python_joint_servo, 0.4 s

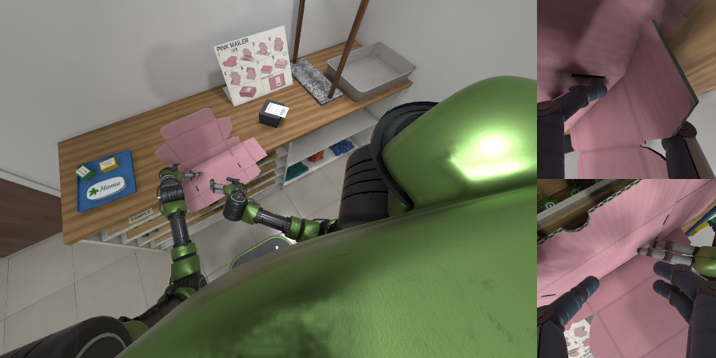R joints -43 -13 112 -45 -81 -16, 485 -7 858, 83 32 -47, -7 88 48, 60, tips 0 -40 146, 12 37 147, -12 37 147. L joints -7 1 93 -23 -24 -113, 652 115 834, 60 -42 -68, 77 55 33, 45, tips 0 9 148, 12 -29 146, -12 -77 145. Torso joints 609. Base. Camera 84 -29 1593, 38 -21 -90, -48 -87 0
right.servo_j([-0.756, -0.224, 1.959, -0.782, -1.408, -0.286])
right.gripper.move(0.060)
right.move_thumb(0.000, -0.040, 0.146)
right.move_index(0.012, 0.037, 0.147)
right.move_middle(-0.012, 0.037, 0.147)
left.servo_j([-0.131, 0.015, 1.623, -0.395, -0.414, -1.965])
left.gripper.move(0.045)
left.move_thumb(0.000, 0.009, 0.148)
left.move_index(0.012, -0.029, 0.146)
left.move_middle(-0.012, -0.077, 0.145)
torso.move(0.609)
base.move(0.000, 0.000, 0.000)

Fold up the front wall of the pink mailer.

right.servo_j([-1.038, -0.417, 1.961, -0.751, -1.228, 0.421])
right.move_thumb(0.000, -0.039, 0.146)
right.move_index(0.012, 0.038, 0.147)
left.servo_j([-0.140, 0.010, 1.603, -0.495, -0.392, -1.882])
left.gripper.move(0.046)
left.move_thumb(0.000, 0.005, 0.146)
left.move_index(0.012, -0.042, 0.148)
left.move_middle(-0.012, -0.076, 0.145)
